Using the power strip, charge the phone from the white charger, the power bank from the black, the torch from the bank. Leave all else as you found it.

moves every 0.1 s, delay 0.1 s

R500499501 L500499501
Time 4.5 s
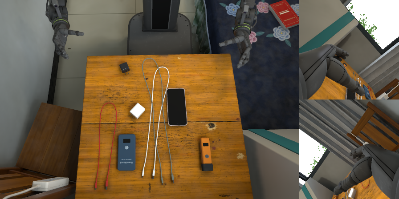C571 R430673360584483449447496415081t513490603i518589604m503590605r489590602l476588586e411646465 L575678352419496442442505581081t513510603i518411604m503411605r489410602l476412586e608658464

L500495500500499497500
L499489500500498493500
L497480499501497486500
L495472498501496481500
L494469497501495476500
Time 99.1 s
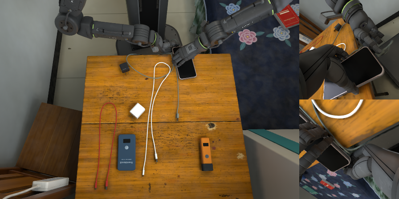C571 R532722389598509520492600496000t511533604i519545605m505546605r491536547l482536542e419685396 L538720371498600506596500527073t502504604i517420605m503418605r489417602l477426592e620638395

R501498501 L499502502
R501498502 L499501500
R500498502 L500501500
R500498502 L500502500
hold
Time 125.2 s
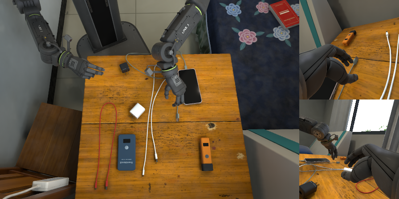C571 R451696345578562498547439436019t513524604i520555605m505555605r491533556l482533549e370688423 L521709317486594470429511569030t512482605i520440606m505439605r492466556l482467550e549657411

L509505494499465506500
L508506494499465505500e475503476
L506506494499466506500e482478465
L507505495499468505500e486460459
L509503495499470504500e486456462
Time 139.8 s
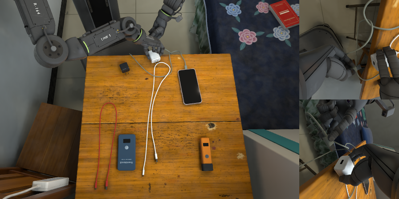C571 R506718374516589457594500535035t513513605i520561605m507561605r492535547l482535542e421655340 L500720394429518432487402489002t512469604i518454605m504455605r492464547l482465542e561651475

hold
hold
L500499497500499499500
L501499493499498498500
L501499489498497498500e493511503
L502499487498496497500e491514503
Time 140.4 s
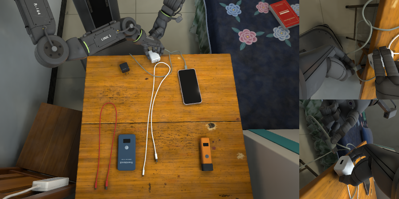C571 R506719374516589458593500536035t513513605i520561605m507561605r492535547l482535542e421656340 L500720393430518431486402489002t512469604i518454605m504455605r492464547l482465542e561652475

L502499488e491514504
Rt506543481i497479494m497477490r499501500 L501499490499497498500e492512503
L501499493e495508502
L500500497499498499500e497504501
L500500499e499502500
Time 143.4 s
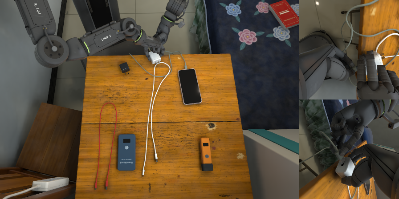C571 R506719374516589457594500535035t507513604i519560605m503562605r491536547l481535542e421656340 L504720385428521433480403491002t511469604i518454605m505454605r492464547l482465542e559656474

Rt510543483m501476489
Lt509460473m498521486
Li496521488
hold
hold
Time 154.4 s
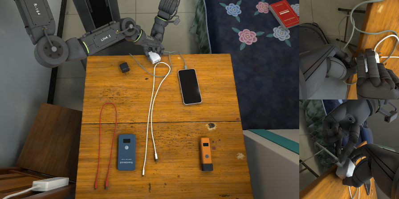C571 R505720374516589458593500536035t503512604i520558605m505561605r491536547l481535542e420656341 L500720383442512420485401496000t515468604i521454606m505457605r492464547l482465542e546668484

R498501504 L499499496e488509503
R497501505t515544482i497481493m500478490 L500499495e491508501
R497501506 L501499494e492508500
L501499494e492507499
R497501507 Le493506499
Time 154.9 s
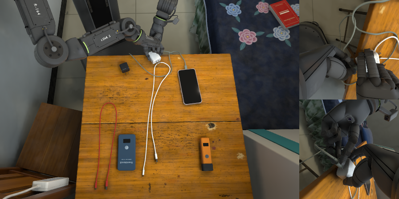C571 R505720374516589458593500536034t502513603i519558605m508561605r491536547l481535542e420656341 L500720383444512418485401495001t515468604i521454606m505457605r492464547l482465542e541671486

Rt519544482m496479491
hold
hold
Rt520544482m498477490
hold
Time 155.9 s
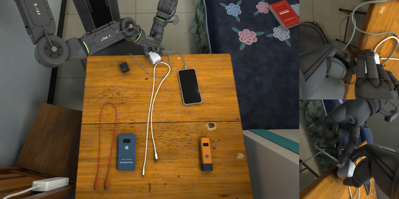C571 R505720375516589458593500536034t502513603i519558605m505561605r491536547l481535542e420656341 L500720383444512418485401495001t514468604i521454606m505456605r492464547l482465542e539672487

R499501503 L500499500e494503503
R499501503 L500499500
R499501502 L499499500
L499498500
Rt514546481m499479491
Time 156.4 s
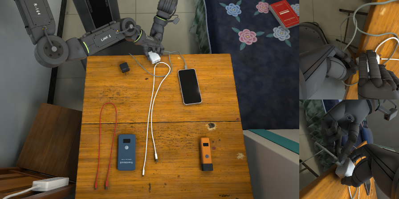C571 R505720374516589458593500536035t507512604i519558605m505560604r491536547l481535542e420656341 L501720384445512418485401495000t515468604i521454606m505456605r492464547l482465542e537672489

hold
hold
Lt501476490i496513495m499511494
Rt511546481 Lt499500500i500501500m500501500
Lt500501500i500499500m500499500
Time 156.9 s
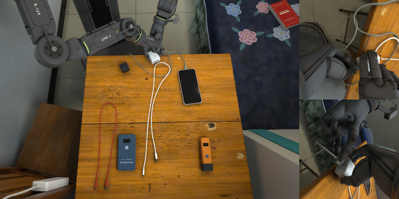C571 R505720374516589458593500536035t508511604i519559605m505560604r491536547l481535542e420656340 L501720384445513418485401495002t515469604i520454606m505456605r492464547l482465542e537672489

L499499498t500501499i501498500m500498500
Lt500501499i500498499
Rt510545481 Lt500501499i500497499m500498499
Lt499507500i500491499m500491499r500501503l500501503
Li499492500m499488500l500501502
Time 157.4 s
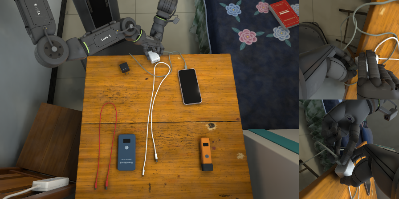C571 R505720375516589458593500536035t509511604i519559605m505560604r491536547l481535542e420656341 L501720383445512418485401495008t515472604i521450605m505452605r492464547l482465542e537672489

Rt508545481 Lt499504501i499495500m500492501r500502506l501502505
Lt499501500m500498500r500500503l500501502
Lt499500500m500501500r500500503l501502503
Rt507545482 Lt499500500r500500502l501501502
hold
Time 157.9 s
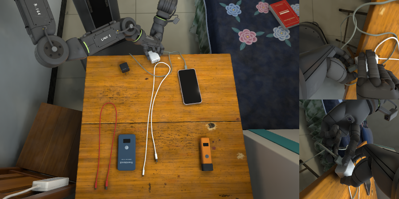C571 R505720375516589458594500535035t508511604i518559605m505560604r491536547l481535542e421656341 L501720383445512418485401495021t513477604i520444605m505444605r492465553l482467548e537672489

Lr500500502l500500501
Ll500500501
Lr500500501
Rt506545482
L499499501500502501500l500499501
L499500500500504501500
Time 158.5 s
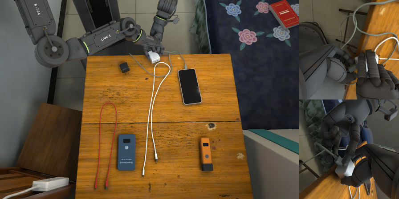C571 R505720375516589458594500535035t506512604i518559605m505560604r491536547l481535542e420656341 L501720383445512418485401495021t513478604i520444605m505444605r492466555l482468549e537672489

L500500500500506502500
L500500500501508502500
R499501500 L501499500501510503500
L501499500501511503500
L501500500500512503500
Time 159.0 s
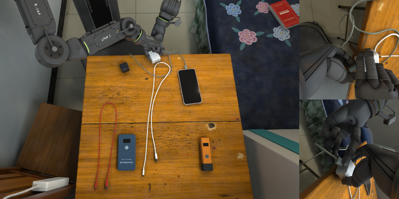C571 R505720375516589458594500535035t505512604i519559605m505560604r491536547l481535542e421656341 L500720384436511424488401496021t513478604i520444605m505444605r492466555l482467550e542670485

L501500500500512503500
L501500500500511503500
L501499500500510502500
L500499500500508502500
L500499500500506501500
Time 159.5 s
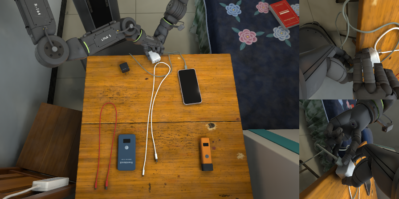C571 R505720375516589458594500535035t505512604i519559605m505560604r491536547l481535542e421656341 L501720384425508434492400497021t513478604i520444605m505444605r492466555l482467550e550666480

L499499500500504501500
hold
hold
Rt508544483 L500500500
hold
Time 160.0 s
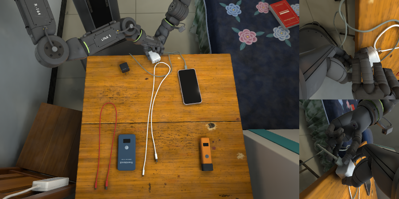C571 R505720375516589458594500535035t505512604i519559605m505560604r491536547l481535542e421656341 L501720384422507437493400498021t513478604i520444605m505444605r492466555l482467550e551665478

hold
hold
Lt500496500i500505500m500504500
hold
Lt500496500i500505500m500504500
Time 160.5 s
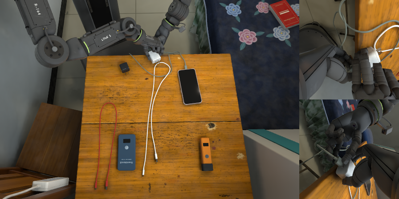C571 R505720375516589458594500535035t504512604i519559605m505561605r491536547l481535542e421656341 L501720384422507437493400498017t513476604i520446605m505446605r492466555l482467550e551665478

Lt500496500i500505500m500504500
Lt500496500i500505500m500504500
Lt500496500i500505500m500505500
Lt500496500i500506500m500505500
Lt500499500i500501500m500505500
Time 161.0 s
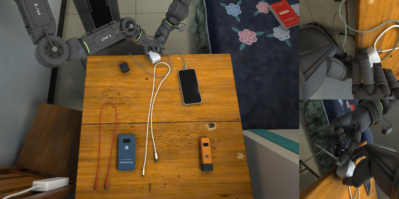C571 R505720375516589458594500535035t503512604i519559605m505561605r491536547l481535542e421656341 L501720384422507437493400498006t513471605i520452606m505453605r492466555l482467550e551665478

Lt501491497i499506498m500504498
Lt503471486i496516492m499513492r500500498l500500498
Lt506457472i494524487m498520486
Lt508455466i493526485m497522484r500500498l501500498
Lm497522485r500500498l501500498
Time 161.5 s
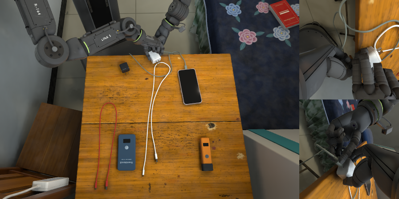C571 R505720375516589458594500535034t502513603i519559605m505561605r491536547l481535542e421656341 L501720384422507438493400498001t513468604i520454606m506455605r492466554l482467549e551665478

Lr500500498
Lr500500498l500500498
Lr500500498l500500498
hold
Rt512543483 Lr500500498l500500498
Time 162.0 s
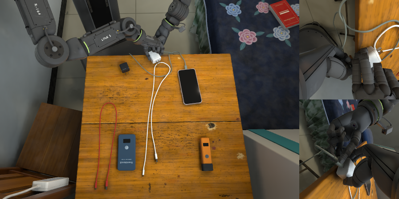C571 R505720375516589458594500535034t502513603i519559605m505561605r491536547l481535542e421656341 L501720384422507438493400498000t513467604i521454606m505455605r492466550l482467545e551665478

Rt513546480i498478492m499476489
Rt514549478i498477492m499474488 L499499500r500500498l500499498
R498501501t514549477i499476491 L499499499500499500500
R498500502i499477492 L499499498500498501500
Ri499476491m500473487 L499499497500497501500t507457467r500499499l500499499
R497501503 L499498496500497501500e500500498
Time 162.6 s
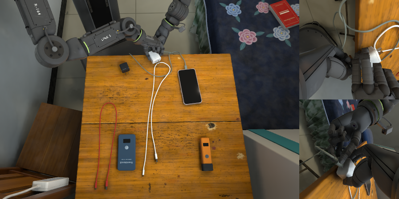C571 R505720375516589458594500535035t502513603i517559605m504561605r491536547l481535542e420656341 L501720384423507437493400497000t513467604i521454606m505455605r492466548l482466543e551666478

R497500504 L499498496500497501500e501500498
Rt516549477m497475488 L500498496
R497501505 L500498496499497500500r499499499
Rt522548478i497477490 L501498497499498500500
hold
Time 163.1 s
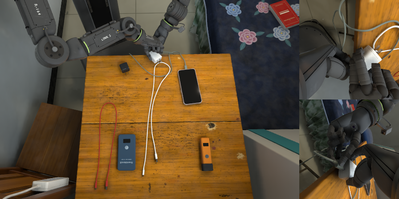C571 R505720375516589458594499535031t495516601i520557605m511561605r491536547l481535542e420657341 L500720382425506434495400497000t512467604i521454606m505454605r492465547l482465542e550666478

R496501504t525547478 Lt509458468m498523483
Rt526548478i499478491
hold
Rt526548476
R497501504
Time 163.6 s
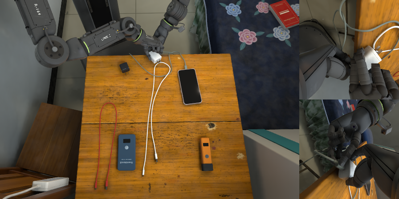C571 R505720375516589458594500535032t497515602i518557605m509561605r491536547l481535542e420657341 L500720383425506434495400497000t512467604i520454606m505454605r491464547l482465542e550666478

R498501503t526549476m495474487 L501498498
L500498499
R498501502
Rt522551474m500473486 L499498498500499501500i493527484
L498498498500498503500
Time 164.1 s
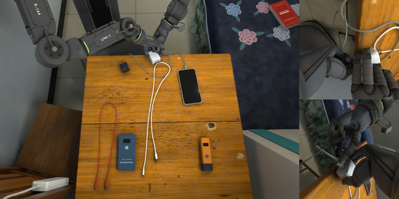C571 R505720375516589458593500536035t505512604i516559605m503560604r491536547l481535542e420656341 L500720383425506434495400497000t513467604i520454606m505455605r491464547l482465542e551665478

L498497498500497505500
Rt516552474m497476488 L498496498500496507500t508457466i493527484m498523484
L499496498500496508500
L499497497499496507500
Rt516552474m501474486 L498497497499497506500
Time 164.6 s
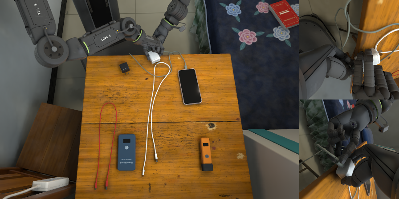C571 R505720375516589458593500536035t506512604i517559605m502560604r491536547l481535542e420656341 L500719383428501431502400496000t513467604i520454606m505455605r491464547l482465542e550665479

R498501504 L499497496
L499497495
R498502505t515551474m499475487 L500497495
R497502506
hold
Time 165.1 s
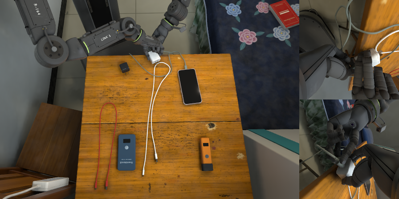C571 R505719375516589458593500536035t505512604i517558605m505560604r491536547l481535542e420656341 L500719383429498430507400496000t512467604i520454606m505455605r491464547l482465542e550666479

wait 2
L501497495
R497501506 L502497495500500500500
L503498495500501500500
R497501507 L503498494
hold
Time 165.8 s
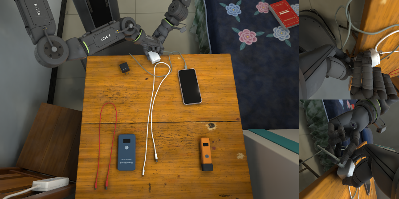C571 R505720375516589458593500536035t504512604i516559605m504560604r491536547l481535542e420656341 L500719383428499430507400495000t512467604i520454606m505455605r491464547l482465542e550666479

Rt514551476m500476489 L503497494500500500500
R496501507
R496501507
Rm504474488
hold
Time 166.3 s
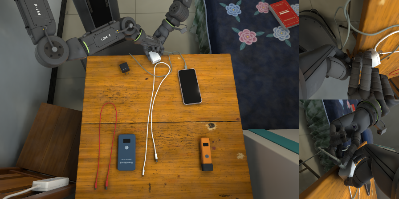C571 R505720375516589458594500535034t499513603i516559605m500561605r491536547l481535542e420657341 L501719383428499431507400494000t511467604i520455606m505455605r491464547l482465542e550666478

hold
R497501506499500499500 L502498496499501500500
R497501506498500499500 L503498495500502501500
R497501506497500498500 L503498495501503501500
R496502506497500498500 L503498495502504502500
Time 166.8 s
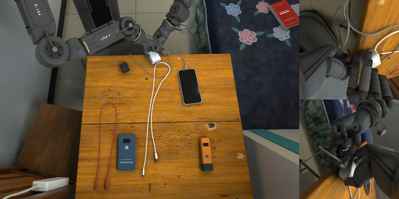C571 R505720375516589457594500535034t499513603i515559605m498561605r491536547l481535542e420657341 L501719383427499432508401493000t511467604i520455606m505455605r491464547l482465542e550666478

R496502507497499498500t520550477m506473487 L503498496501504501500
Rt518550477m506474488 L503497496501503501500
L503497495500502501500
R496502507
R496501507 L503497494
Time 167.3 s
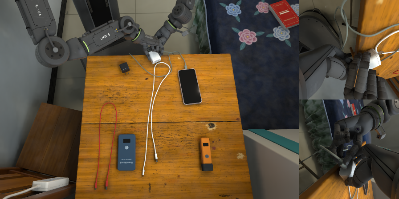C571 R505720375518587454593499536034t499513603i515559605m499561605r491536547l481535542e420658342 L501719383423499436510401490000t511467604i520455606m505454605r491464547l482465542e551666476

L503497494
hold
hold
R495501507499500499500 L503497495500501500500
L504497495501502500500
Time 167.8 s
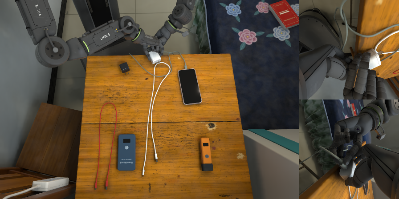C571 R505720375518587454593499535034t498513602i515559605m499562606r491536547l481535542e420658342 L501719383423498436510401490000t510467603i520455606m505454605r491464547l482465542e551667476

R495502507499499499500 L504497494502504501500
L505497494502505501500
R495502507499499500500e502500501
R495502508499499500500 L504497494501504501500
hold
